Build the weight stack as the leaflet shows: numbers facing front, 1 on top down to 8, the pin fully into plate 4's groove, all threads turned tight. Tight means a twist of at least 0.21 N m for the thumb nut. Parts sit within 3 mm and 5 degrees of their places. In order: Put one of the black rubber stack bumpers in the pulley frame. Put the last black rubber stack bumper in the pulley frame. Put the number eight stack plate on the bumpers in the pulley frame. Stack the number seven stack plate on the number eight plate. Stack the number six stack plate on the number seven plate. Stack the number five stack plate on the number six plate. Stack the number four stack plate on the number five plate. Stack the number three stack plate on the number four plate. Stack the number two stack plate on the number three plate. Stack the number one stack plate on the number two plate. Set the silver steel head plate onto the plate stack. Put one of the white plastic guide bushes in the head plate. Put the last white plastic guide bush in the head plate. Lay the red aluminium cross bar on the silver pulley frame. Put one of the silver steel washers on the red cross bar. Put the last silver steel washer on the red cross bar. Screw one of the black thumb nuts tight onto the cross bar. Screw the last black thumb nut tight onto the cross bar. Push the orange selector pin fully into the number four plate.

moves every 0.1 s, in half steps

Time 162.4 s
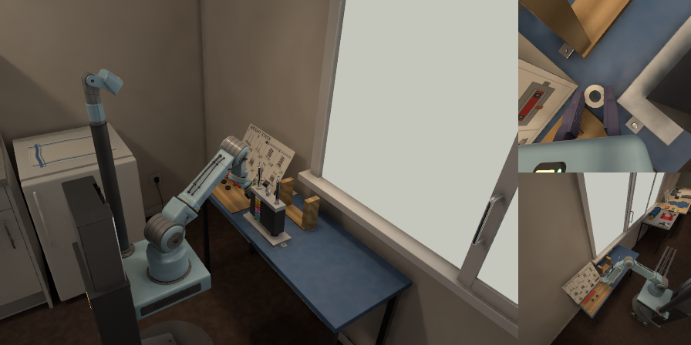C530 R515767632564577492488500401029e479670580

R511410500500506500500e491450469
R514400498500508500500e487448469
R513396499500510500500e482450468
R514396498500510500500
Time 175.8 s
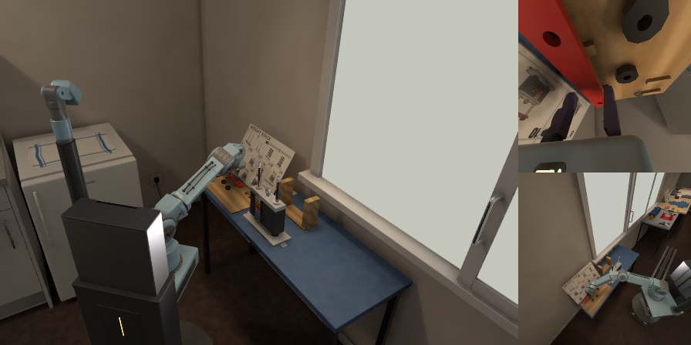C530 R467769694479593531416500445041e464694602

R500526504
R501524502500500500492
R503516503
R506506504
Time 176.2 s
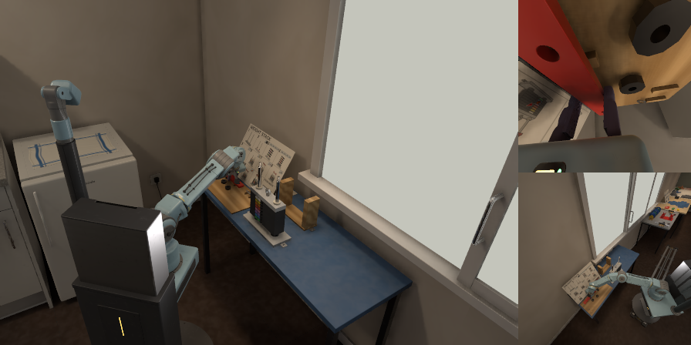C530 R467773695479593531416500445033e464698603

hold
hold
hold
R500498500500500500467
hold
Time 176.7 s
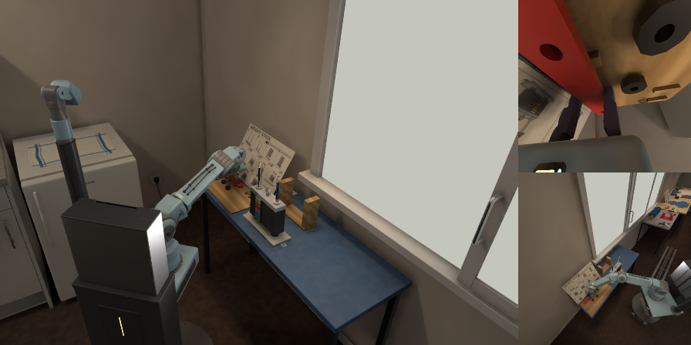C530 R467773695479593531416500445032e464699604

R500500500
hold
hold
hold
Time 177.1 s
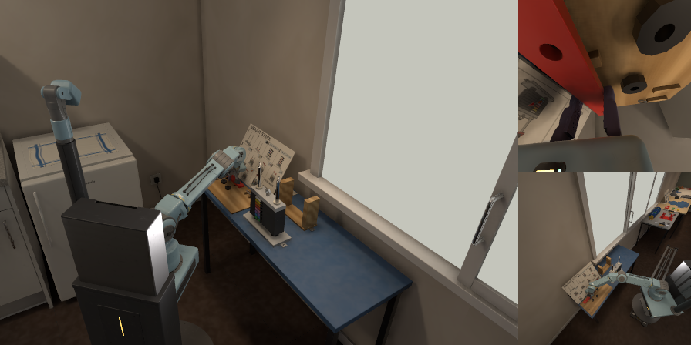C530 R467773695479593531416500445031e464699604

hold
hold
R501478497
R506452493
R519430477
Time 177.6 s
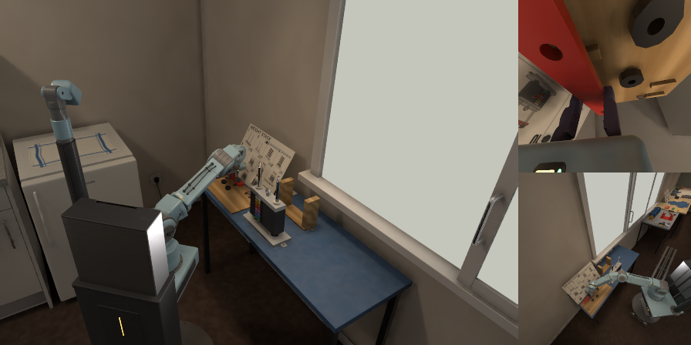C530 R468769694479593531416500445031e464696603

R532424458e534434458
R542424446
R547424441
R546426440
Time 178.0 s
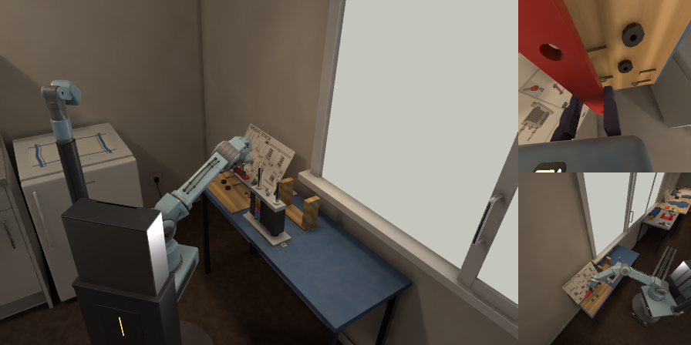C530 R476753684480593531416500445031e472681592

R545428438
R547428437
R548428439
R547428437
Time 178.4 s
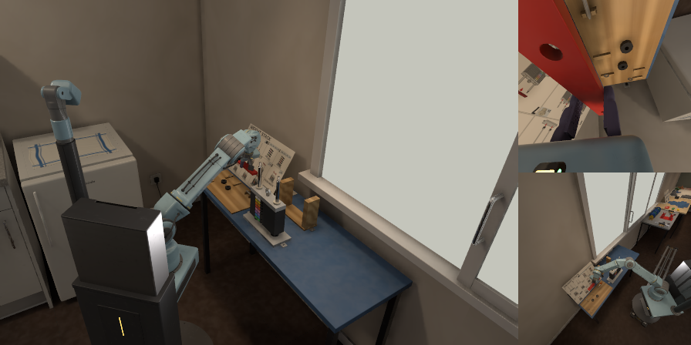C530 R486737671480593531416500445031e477668579

R545430436
R544434434
R544436430
R545438425
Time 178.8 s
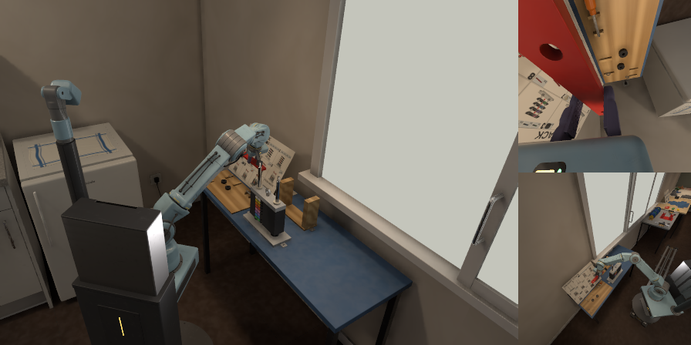C530 R496723656480593531416500445031e479657565

R542442424
R541446418
R540448414
R537456413
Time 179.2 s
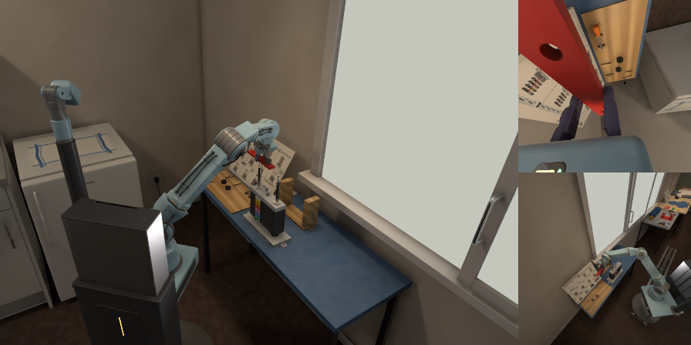C530 R505711638480593531417500445031e479649551

R536460409
R534462406e496472428
R532466406
R532468404
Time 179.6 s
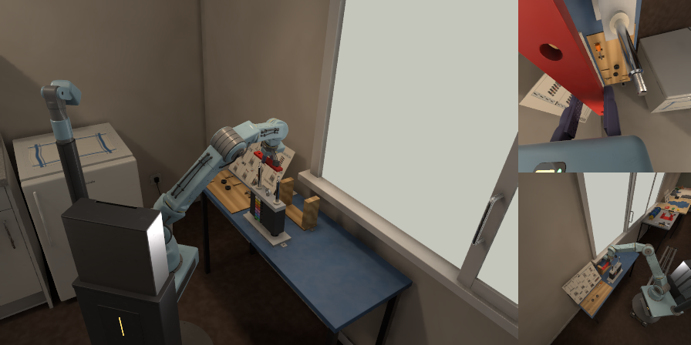C530 R513703618480593531416500445031e478642536

R532468404
R530470405501500502500
R527472413
R522478432
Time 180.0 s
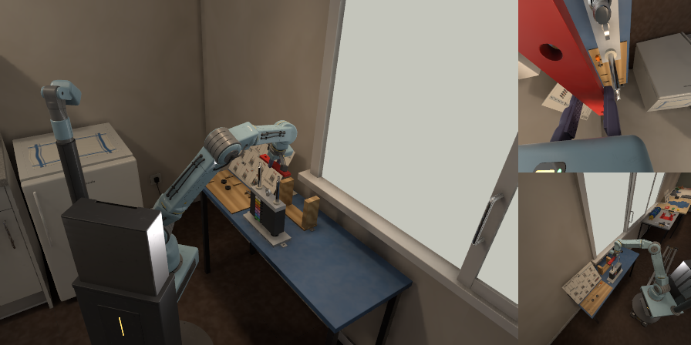C530 R519697598479593532416500445031e474638524

R516484454
R508492477
hold
R500500500
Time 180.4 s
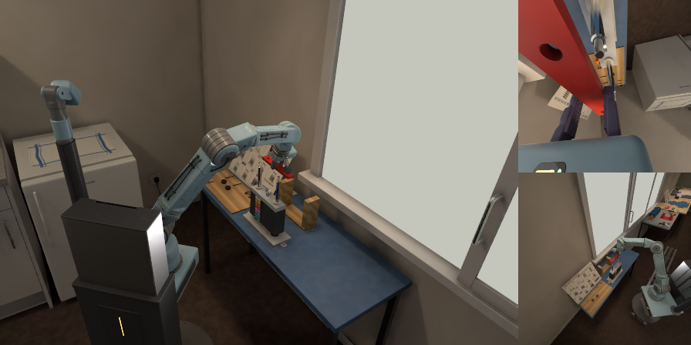C530 R521695592479593531417500445031e473637520

hold
hold
hold
R489500505499500498500
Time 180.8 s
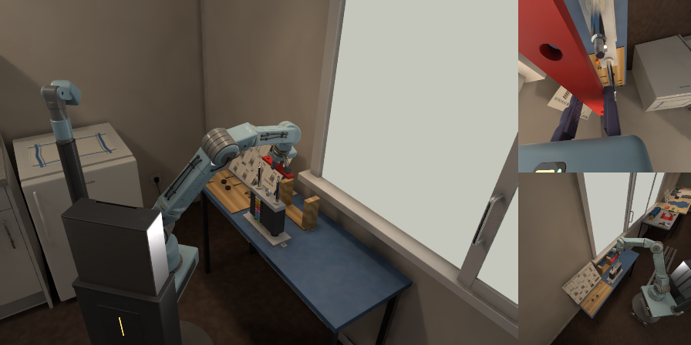C530 R521695592479593531417500445031e473637520

R472502510
R460504512498500496500
R463508511497500497500
R473510509
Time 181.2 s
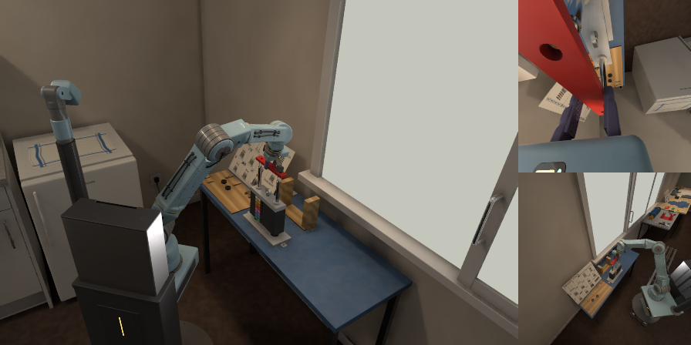C530 R513696594481594529417500445031e468633521

R489514505
R497518499
R500520500
R500520500
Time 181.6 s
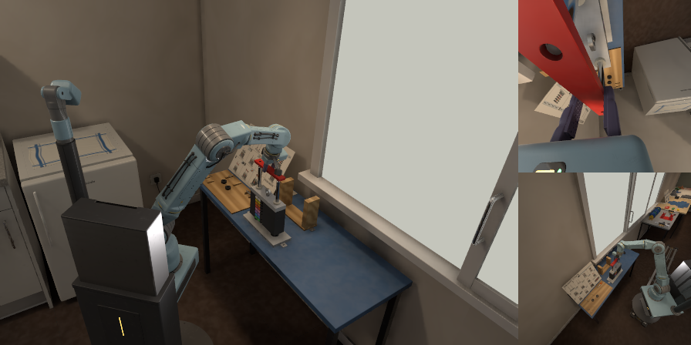C530 R513701595481594529417500445031e469634521

R500522500
R499518498
hold
hold
hold
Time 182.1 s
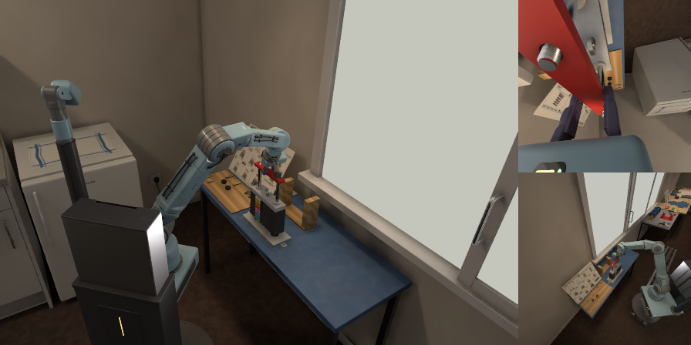C530 R512703595481594530417500445031e469634521

R497500499500502500510
R494498496
hold
hold
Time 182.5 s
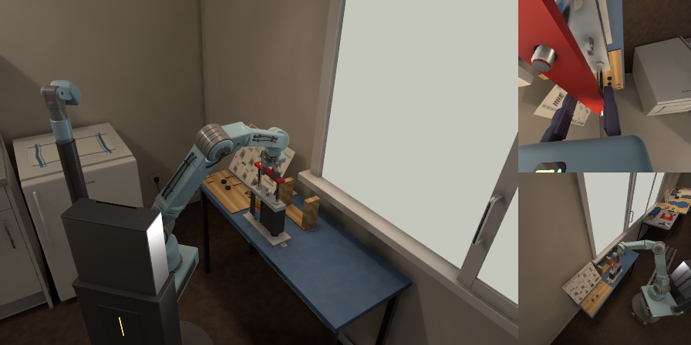C530 R512703594481594530416500446041e468633521

hold
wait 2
R499478503499498498500
R493458509499496498488
R474462537494486496500
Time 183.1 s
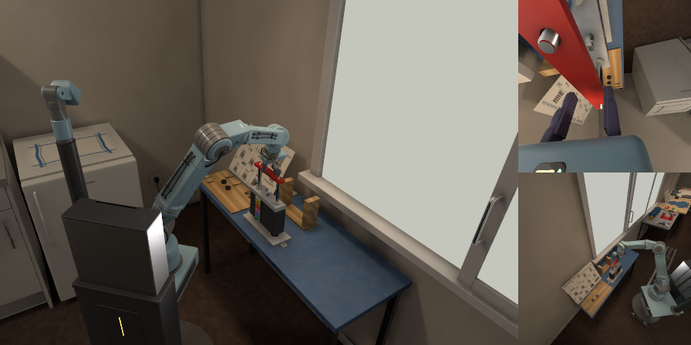C530 R511700594482594529417501445041e467632522

R457480563488474492500
R448496582485468489500
R445504586486466486500
R450520588487466484500
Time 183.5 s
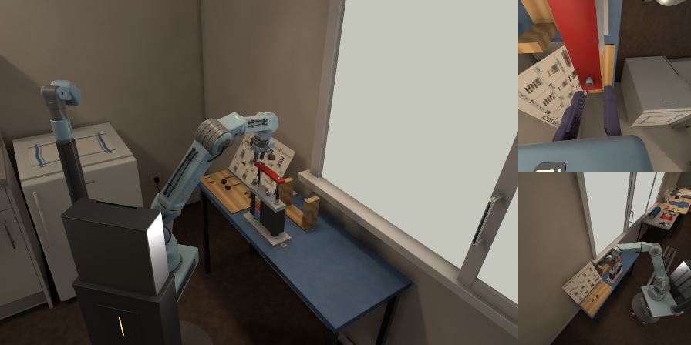C530 R501697611484597516431500428029e467634534

R455532588487464484500
R463546583487466484500
R469558580489466483500
R474564578491466484500
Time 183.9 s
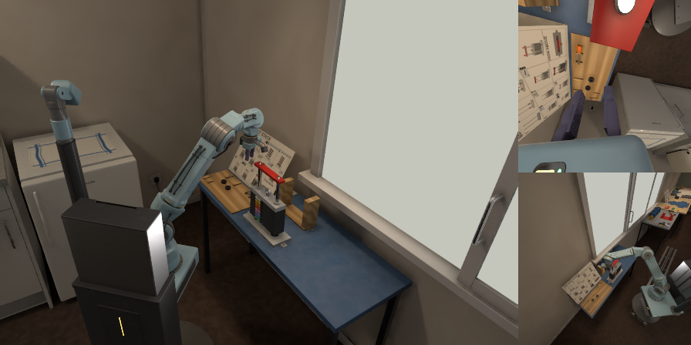C530 R492706629494600503452500412029e468640552

R478566576493466483500
R478570576494466481500
R478568576496466480500
R477568579497466482500e495552576
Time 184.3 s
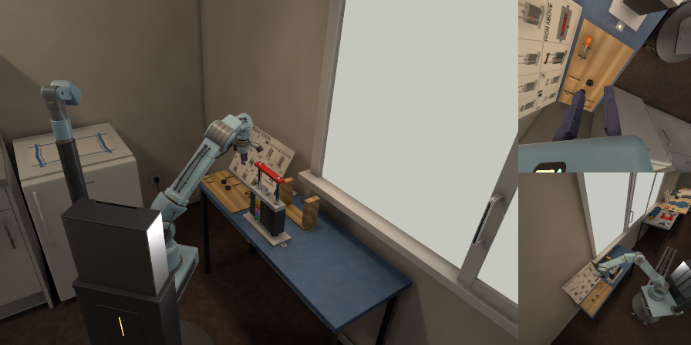C530 R487721646507600498476500403029e468650569

R479568578497468482500e490554574
R479568578499468481500e483556572
R477568579500466480500e477556570
R479568578500466480500e474556567
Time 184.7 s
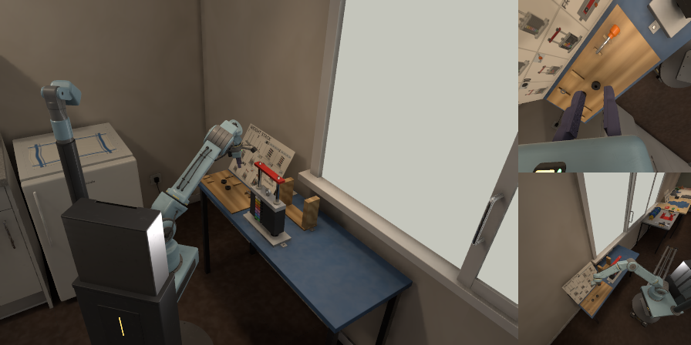C530 R482735663521598500500500400029e465662585

R479568580502466480500e471560566
R477566581505466481500e470562562
R477566581505466481500e467566557
R478566583505466481500
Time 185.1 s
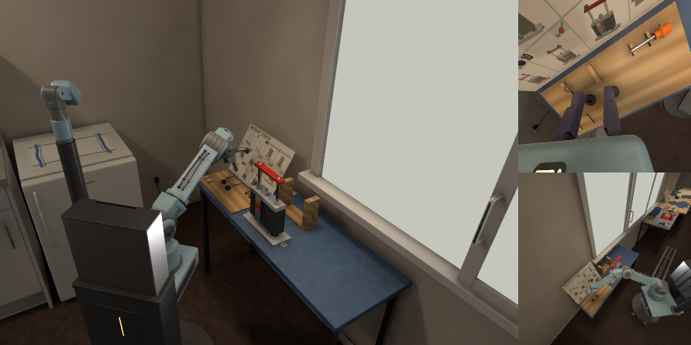C530 R477750680534594509526500403029e458676599

R477566581508466482500
R479562578508468484500
R480560576508470484500
R485548558508476488500
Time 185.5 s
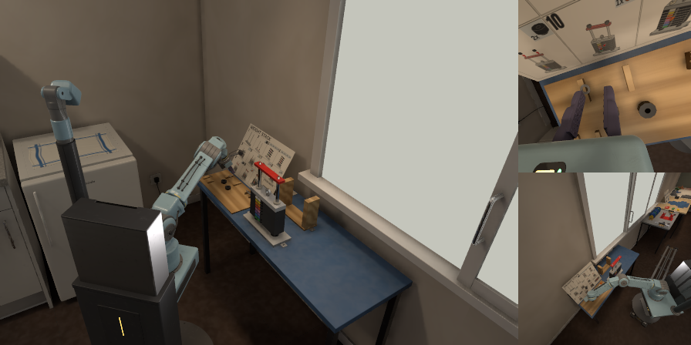C530 R472764697542588522548499412029e449693609

R491532541508482492500
R497516523505490496500
hold
hold
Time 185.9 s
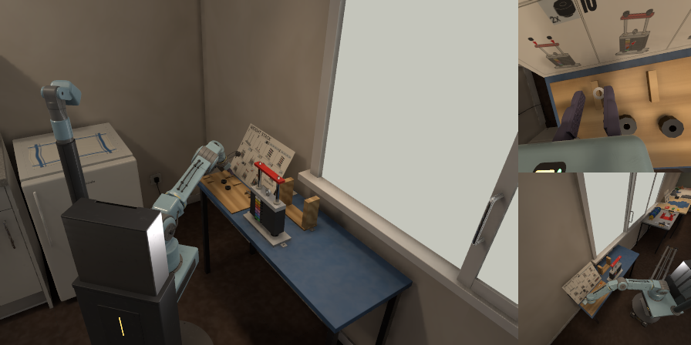C530 R470769703543586528555500417029e447698612

hold
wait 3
R502500499
hold
hold
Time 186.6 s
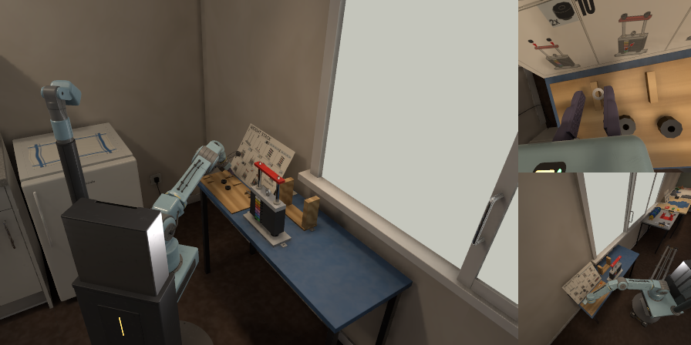C530 R471768703543586528555500416029e447698611

hold
R499510498
R497520499
R497524499
R500518500
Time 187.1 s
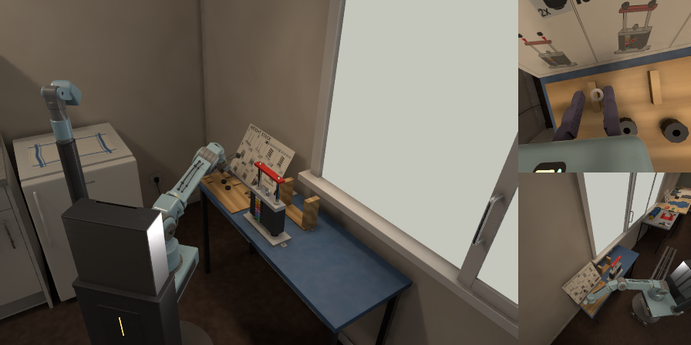C530 R470772703543586528555500416029e447700612

R500512500
R500506500500500500493
R497500503
R496498506
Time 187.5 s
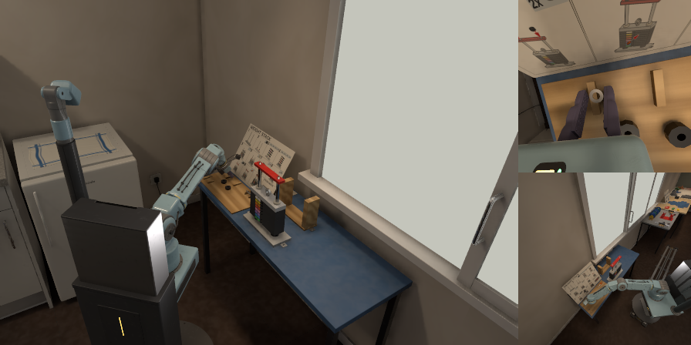C530 R470773703543586528555500416022e447701612

R494500507
R495500509
R496500506
hold
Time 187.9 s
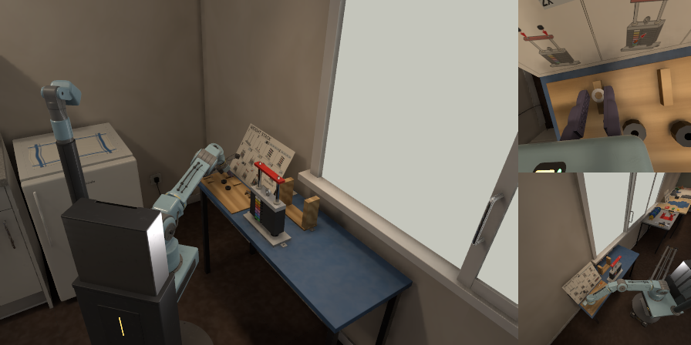C530 R469773705543586528555500416022e445703613

hold
R500500500500500500493
hold
hold
